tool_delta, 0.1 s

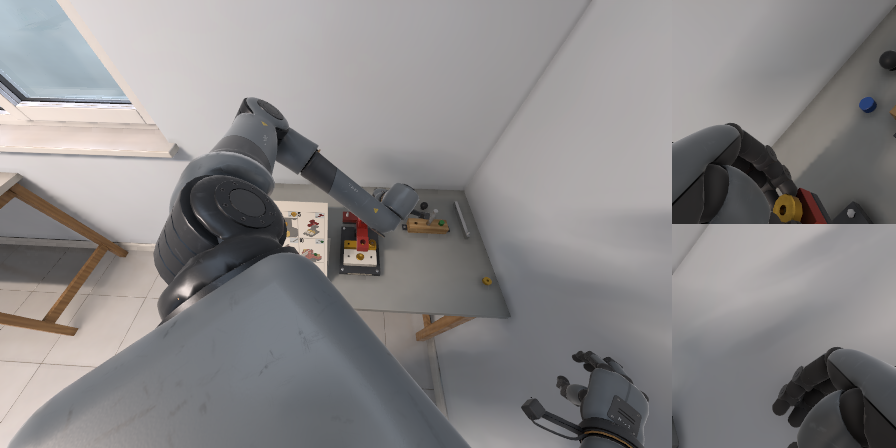R 473 532 14, 37 88 31, 67 -48 56, 36, tips 17 20 123, 26 73 125, 6 73 124, -13 40 66. L 146 611 471, -19 98 2, -9 0 -100, 19, tips 17 -30 123, 25 -66 124, 6 -65 124, -13 -40 61. Base. Head 50 55. Camera 1537, 0 82 57, 100 0 0

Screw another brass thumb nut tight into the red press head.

R500500500500500500500t500500500i500500500m500500500r500500500 L499499500509500547485t501486496i499507499m500507498r500499497 B500500500
